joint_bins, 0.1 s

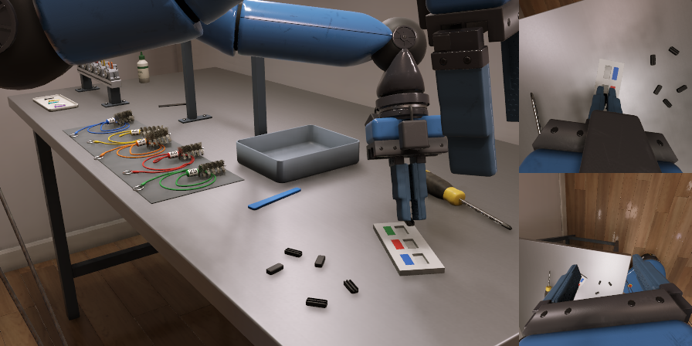R joints -6 33 86 0 -110 -138, 640 -153 249, 17 3 -98, -57 -81 -12, 94. L joints 2 33 48 25 -79 -88, 630 144 53, 6 -41 -91, -99 -15 0, 9. Torso joints 781. Camera 510 -566 368, -10 93 -34, 99 10 -4

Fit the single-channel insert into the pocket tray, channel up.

128 128 128 128 128 128 255 127 131 119 129 134 127 17 128
